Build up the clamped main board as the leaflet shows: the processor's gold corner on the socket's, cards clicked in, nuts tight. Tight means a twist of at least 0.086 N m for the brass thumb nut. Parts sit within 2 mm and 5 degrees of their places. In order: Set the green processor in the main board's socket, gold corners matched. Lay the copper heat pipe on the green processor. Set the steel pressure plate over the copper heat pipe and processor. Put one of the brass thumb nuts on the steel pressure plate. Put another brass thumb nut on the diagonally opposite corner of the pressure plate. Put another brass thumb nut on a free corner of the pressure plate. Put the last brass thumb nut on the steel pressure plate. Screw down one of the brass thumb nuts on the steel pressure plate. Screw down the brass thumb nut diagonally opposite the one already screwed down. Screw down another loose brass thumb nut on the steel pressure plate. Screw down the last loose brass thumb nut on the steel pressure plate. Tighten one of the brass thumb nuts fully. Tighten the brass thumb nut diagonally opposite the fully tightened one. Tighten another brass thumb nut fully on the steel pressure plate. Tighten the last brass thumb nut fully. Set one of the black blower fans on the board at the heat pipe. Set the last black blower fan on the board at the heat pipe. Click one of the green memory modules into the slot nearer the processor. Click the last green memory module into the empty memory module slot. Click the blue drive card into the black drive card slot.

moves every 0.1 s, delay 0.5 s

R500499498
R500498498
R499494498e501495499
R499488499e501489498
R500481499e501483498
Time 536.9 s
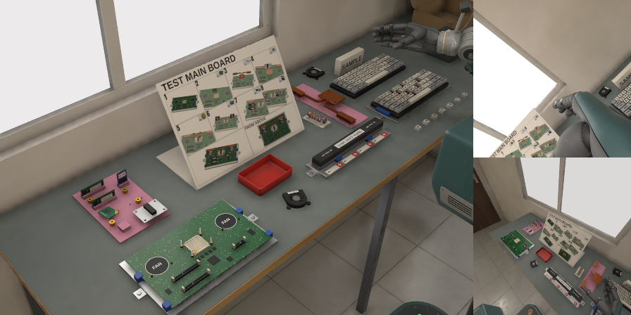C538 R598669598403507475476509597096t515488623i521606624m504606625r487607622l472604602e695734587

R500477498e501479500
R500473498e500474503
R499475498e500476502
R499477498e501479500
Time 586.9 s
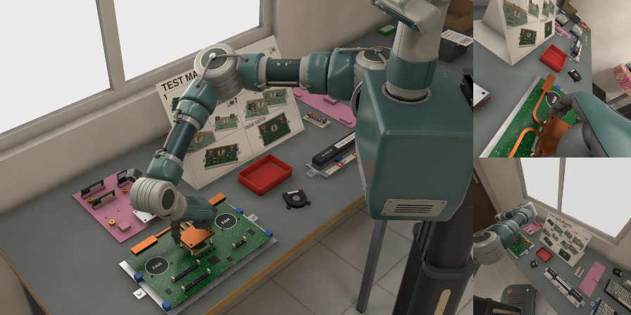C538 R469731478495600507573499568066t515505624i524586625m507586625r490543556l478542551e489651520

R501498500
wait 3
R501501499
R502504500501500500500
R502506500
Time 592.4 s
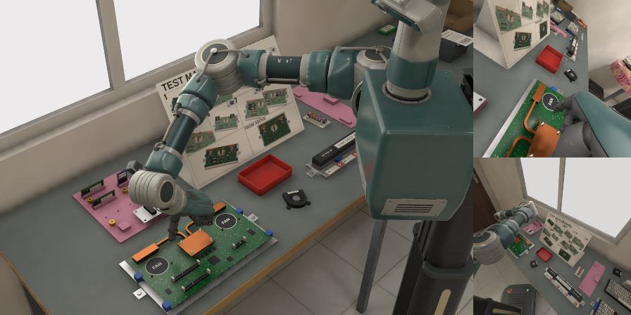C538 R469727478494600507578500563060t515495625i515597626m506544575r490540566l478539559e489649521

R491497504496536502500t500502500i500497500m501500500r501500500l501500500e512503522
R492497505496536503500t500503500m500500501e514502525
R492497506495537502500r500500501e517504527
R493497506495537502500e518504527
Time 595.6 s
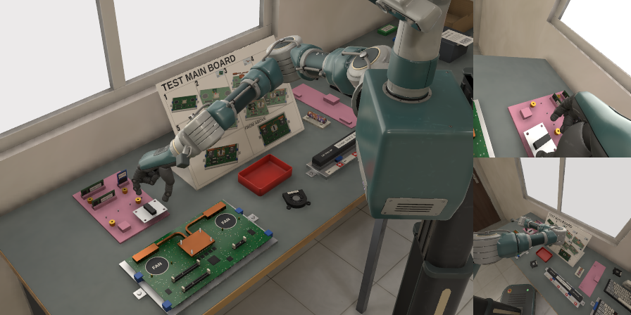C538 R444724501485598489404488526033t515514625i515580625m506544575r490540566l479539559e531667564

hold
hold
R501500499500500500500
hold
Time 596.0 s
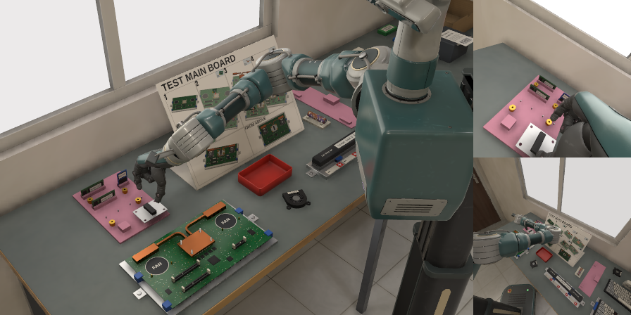C538 R441725504484598487426497568033t515514625i515580625m506544575r490540566l479539559e524672558

R501502498
R502506498500499500500
R502513498
R502521499499499500500
R502525498
R501522499
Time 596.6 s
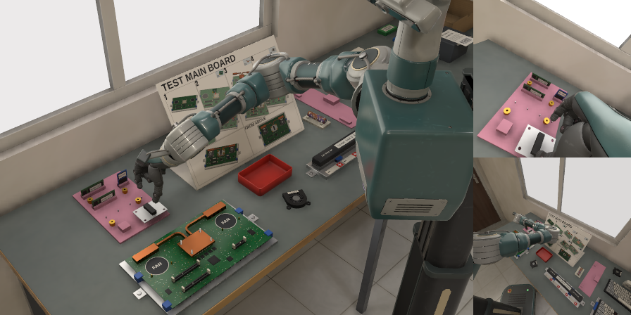C538 R441726505484598487432499574033t515514625i515580625m506544575r490540566l479539559e522674555

R501516499
R501509499
R501505499
hold
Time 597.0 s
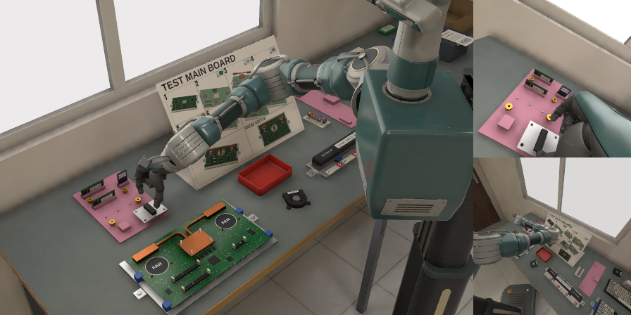C538 R441731504484598486432499573033t515514625i515580625m506544575r490540566l479539559e523676555

hold
hold
Rt500505500i500496500
Rt500506500i500495500
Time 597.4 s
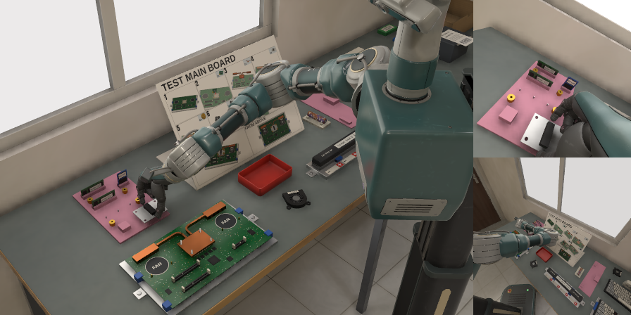C538 R441739504485598486431500573033t515514625i515580625m506544575r490540566l479539559e524679554

Ri500495500
Rt500504499m500500499
Rt500507499i500494499m500500497r500500498l500500498
Rt500509499i501491499r500500497
Rt500509499i501490499m500500497l500500497
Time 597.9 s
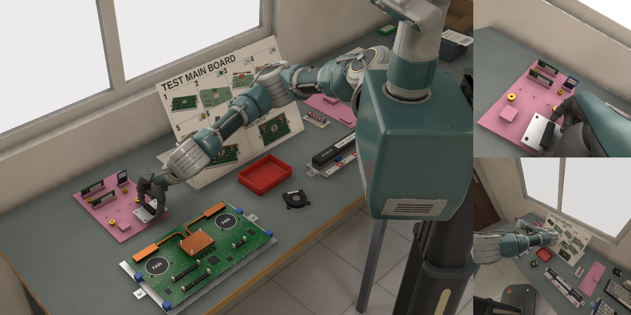C538 R441739504484598486431500573031t515515625i515578626m506544575r490540566l479539559e524679554

Rt500510498i501490498m500500497r500500497
Rt500512498i501489498m500500497r500500497l501500498
Rt500513498i501487498m500500497r500500497l501501498
Rt500514497i501486497m500500497r500500497l500501498
R501500499t501516497i502485497m500500497l500501498
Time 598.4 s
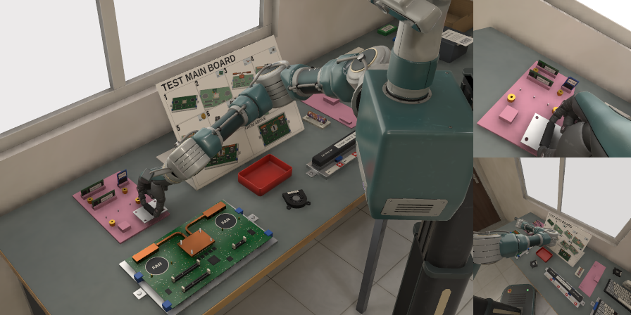C538 R441739504484598486431500573023t516520624i515573625m506544572r490540564l479539558e524679554

R501497499t501517496i502483496m500500497r500501498l500501498e499496502
R501492499e498494502
R501486499t501513497i501486497m501501498r500501498l500501498e499493503
R505482496t500508499i500491499
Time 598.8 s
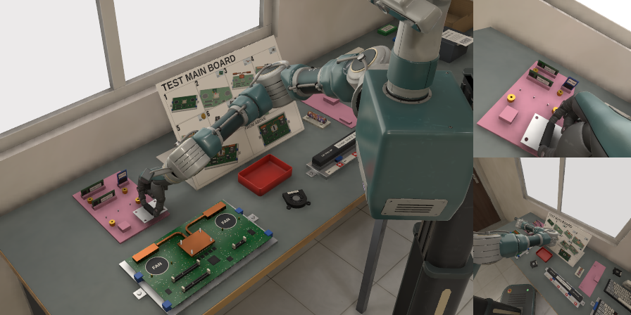C538 R441739504484598486431499573022t516521624i515573625m506544568r490540561l479539555e524679554

R510478491501500501500i501490498m500501499r500501498
R518477483t500510498i501488497
R528479473501501501500t500512498i501487497r499501499
R535483466501501501500t501515497i502485497m500500499r499501499
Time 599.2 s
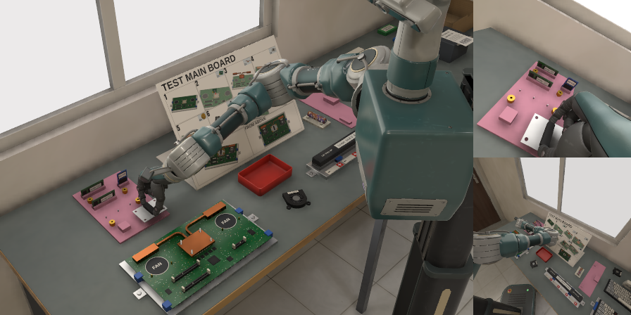C538 R441737504484598486431499573021t516522624i516573626m506544565r490541559l479541553e523678554

R539489462t500516496i502484496e493509489
R539495461t501518496i503482496e492512486
R539501462500500499500e493516482
R535506466499500498500r500501500e495517482
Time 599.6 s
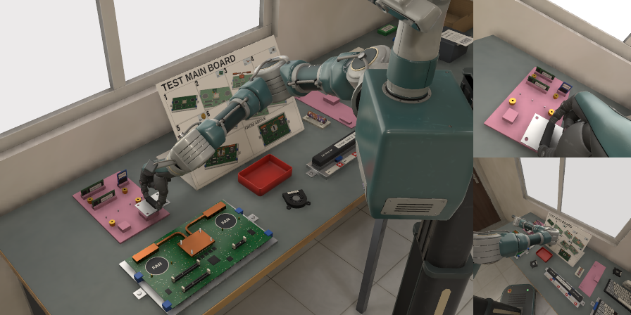C538 R445729501483598486431498573022t516521624i515573626m506545563r490542556l478541551e523676555

R527510474i502481495
R518511483
R509509491
R503506496
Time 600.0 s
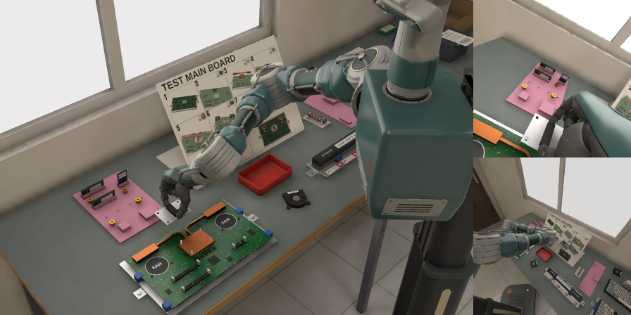C538 R460724486482598487432497573022t516522624i515573626m506545563r490542556l478542551e521680550

hold
hold
hold
R502501499
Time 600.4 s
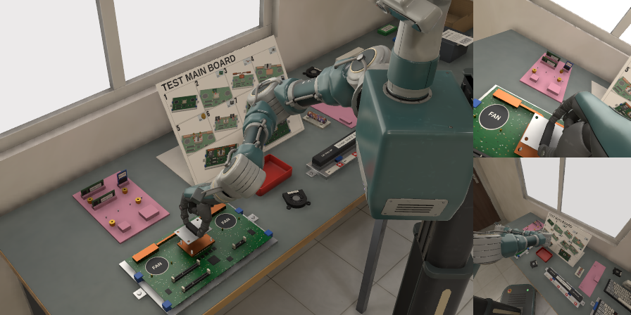C538 R472728475483598487432499573022t516522624i516573626m506545563r490543556l478542551e519687544

R502504499501499501500
R502507498
R501509498501499501500
R501509498
R501508499
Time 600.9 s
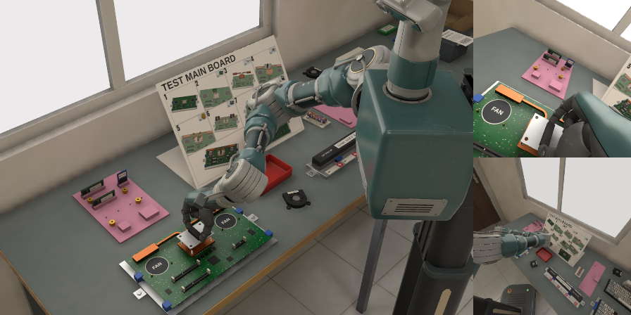C538 R472730474484598486432499573022t516522624i516573626m506545563r490543556l478542551e520688543

R501505499500500501500
R501503500
R501501500
hold
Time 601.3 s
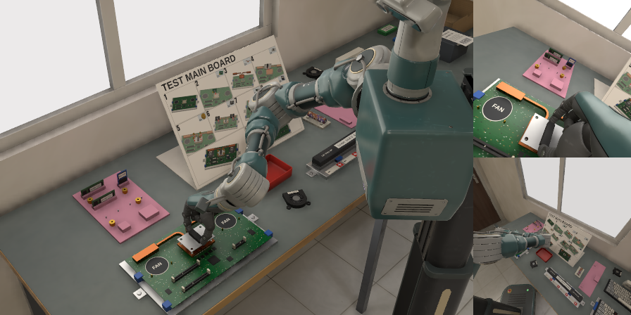C538 R473732474483598487431497572022t516522624i516573626m506545563r490543556l478542551e520689543

hold
R501501499t500509498i501490498
Rt499500500i501500500
Rt500499500i500501500
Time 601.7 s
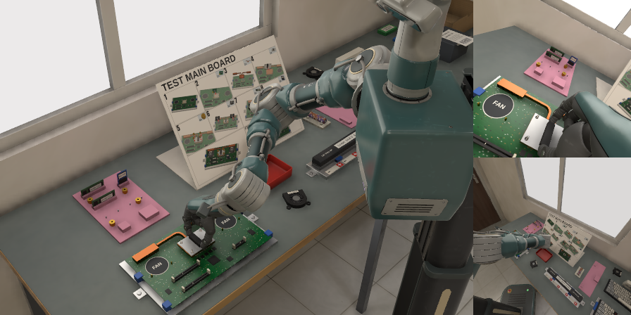C538 R473735474482598487431497572022t516522624i516573626m506545563r490543556l478542551e521689543

Rt500498500i500502500
Rt500497500i500502500
Rt500496500i500503500
Rt499495500i500503500
Rt499495500
Rt499495500
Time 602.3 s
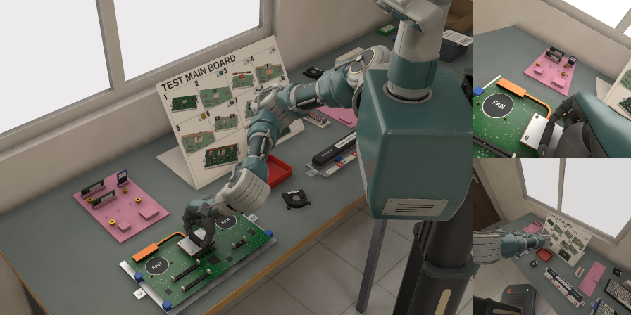C538 R473735474482597487431497572023t517522624i516574626m506545563r490543556l478542551e521689543

hold
hold
Rt500501500
Rt500502500
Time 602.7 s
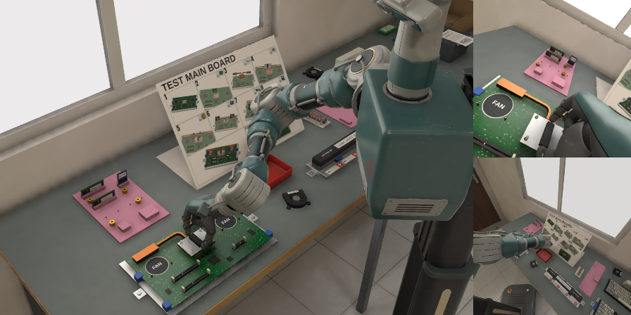C538 R473735474482598487431497572028t517518624i516577626m506545563r490543556l478542551e521689543

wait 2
R500496499
R500492499t500501500
R498486501501499500500m500499502r500499502l500499501e495492504
R494482503501497501500t499500500m500499506r500498503e494487507
R483481509503492503500i499499500m500500507r500497504l501498505
R471483515506486506500m500500506r500499506l501499504
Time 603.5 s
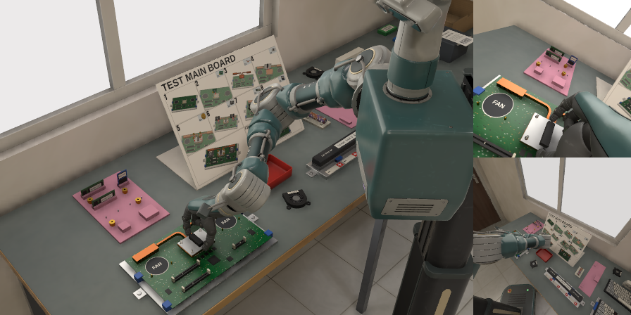C538 R473735474482598487431497572031t516516624i516578626m506545563r490543556l478542551e521690543

R461487522509482509500m500500506r500499505
R455491525511480511500r500500504l500500502e505473524
R452494527512479512500e506474521
R452495527512479511500m500500501r500500502l500500502e508478519
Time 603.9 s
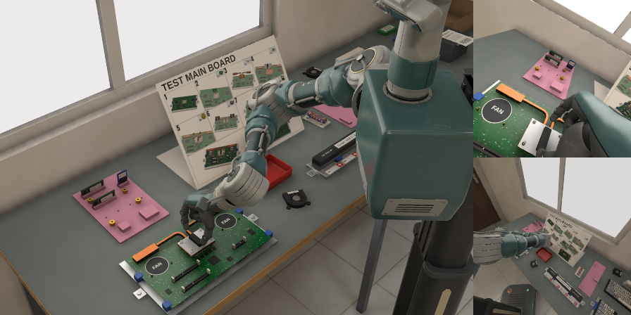C538 R471730475482598488430496571030t516516624i516578626m506544565r490542558l478541552e520687544

R452497527512479508500e506480515
R451498527511479504500l500500502e502480511
R449500527509478496500e495475507
R450500527507478490500e487470502
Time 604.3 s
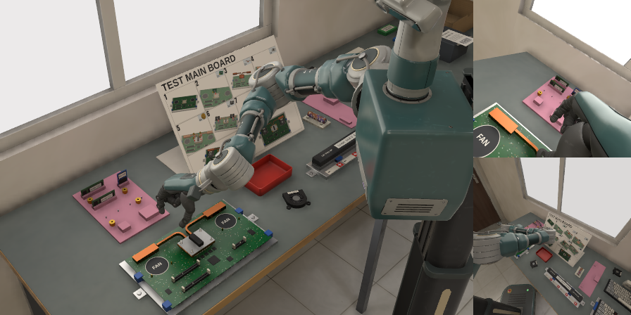C538 R456725484473596494417480551029t515516624i515577626m506544573r490540564l479540556e520677552

R456499524504481488500
R463499519501484487500l501500500
R468500517501486487500
R469499516501487488500e477489481
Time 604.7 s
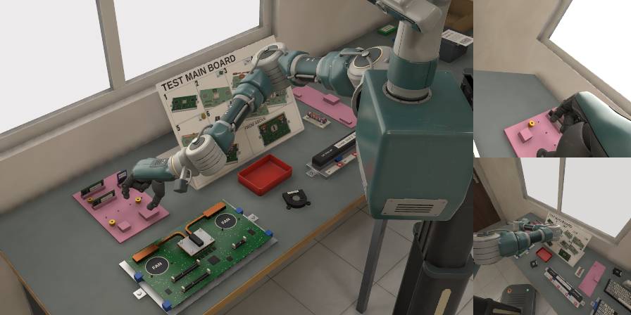C538 R434723496464593501409465520029t515516624i515577626m506544574r490540566l478539558e522668558

R470500516500488489500e476501476
R473502514499488489500e476510471
R479501511499490491500
R487502506499492493500
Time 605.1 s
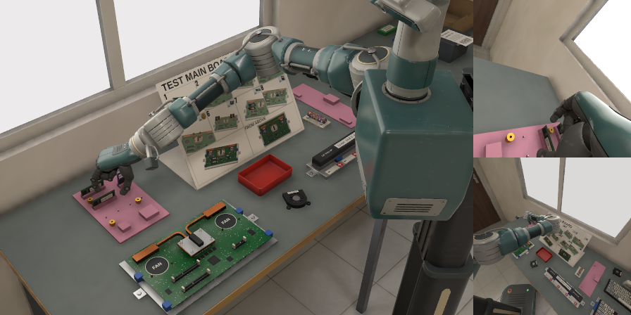C538 R416724506480598500402480491029t515516624i515577626m506544574r490540566l478539559e515657557

R495501502
hold
hold
hold
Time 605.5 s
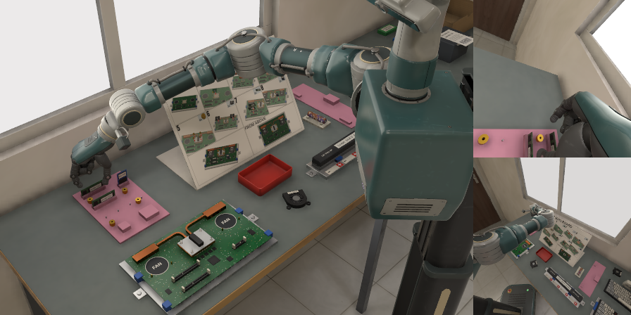C538 R403724514497600499403497474029t515516624i515577626m506544574r490540566l479539559e505655547

R501505499t499502500i500497500
R502512499t499508500i500491500
R502522499500499499500t500512500i500487500
R502528500t500511500i500494500
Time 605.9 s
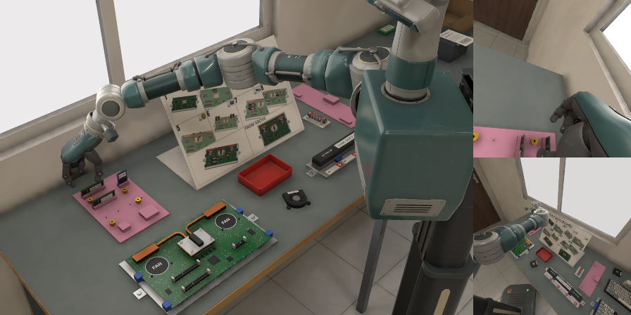C538 R400725515504600497405503468029t515516624i515577626m506544574r490540566l479539559e500657541

R502528499t500503500i500494499
R502522499t500503500
R502513499t500500499i500496499
R502507499t501506498i501492498m500500498r500500498l500500499
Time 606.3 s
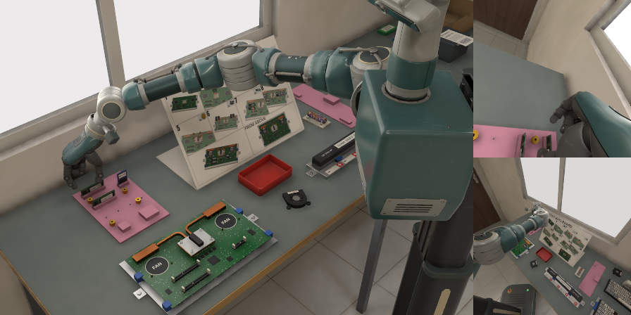C538 R400727515504600498405503468025t515518624i515574626m506544574r490540566l479539559e500658540

Rt501500500i500501500m500500501r500500501l500499500
Rt501505499i501496499m500500499r500500499l500500499
Rt501510498i502492498m500500497r500500497l500500498
Rt501514496i502487496r500500497l501500497
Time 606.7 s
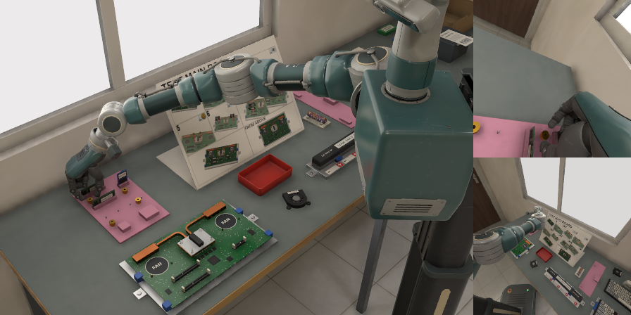C538 R400738515505600498406504467012t515527624i515565625m506544574r490540566l479539559e499665535

Rm500500497r500500497l501501497
Rm500500497r500500497
Rt500506499i500494499m500500497l500500498
Rt500501500i500499500m500500497r500500497l500500498
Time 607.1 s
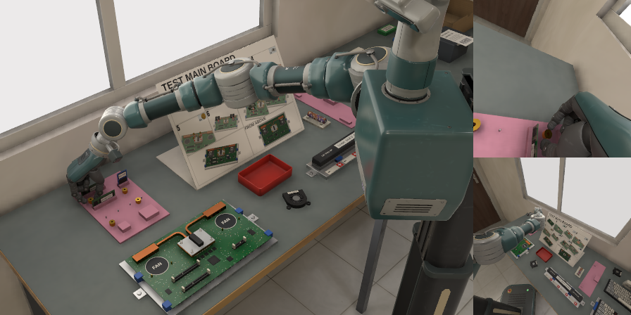C538 R400740515505600498406504467007t516530623i516562624m506544574r490540566l479539559e499666534

Rt500499500i500501500m500500497r500501498
Rm500500499l500501499
Rt500502500i500498500r500502500
Rm500500502r500501501l500500501
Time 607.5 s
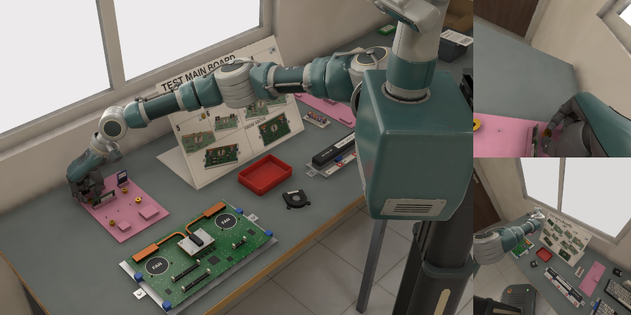C538 R400740516505600498406504467002t516534623i516558624m507544569r490540562l479540555e499666534

hold
hold
hold
Rt500503499i500497499
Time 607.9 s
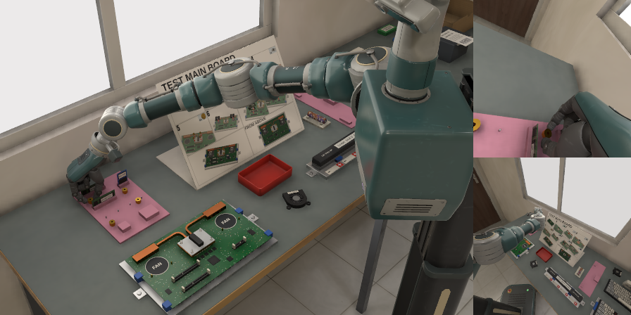C538 R400740516505600498406504467005t515532623i516560624m507544566r490541559l479540553e499666534

hold
hold
Rt501503500
hold
hold
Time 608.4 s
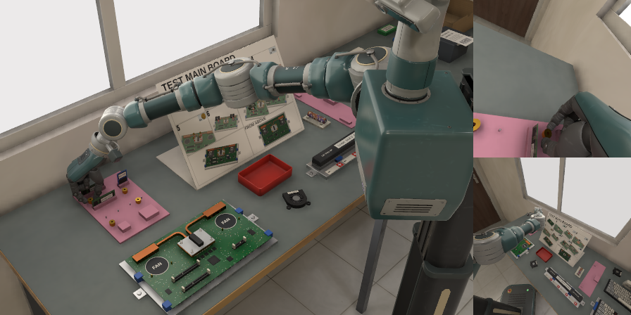C538 R400740516505600498406504467004t515533624i516560625m507544568r490541560l478540554e499666534

hold
R502496499
R502492499
R502486499
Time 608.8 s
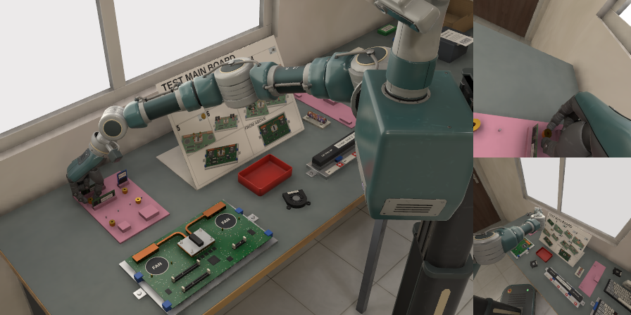C538 R400740516505600498406504467004t515533624i516559625m507544568r490541560l478540554e499666534

R503481499
R506478499501501502500e506485516
R512478498501501505500e512483525
R522480495502501508500
